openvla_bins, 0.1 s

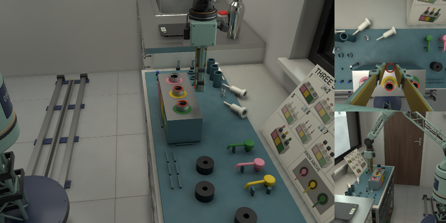R 117 -107 1100, 2 82 58, -3 58 -82, 37. Base. Camera 716, 0 -81 -58

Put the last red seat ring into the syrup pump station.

116 115 134 128 124 124 0 128 128 128
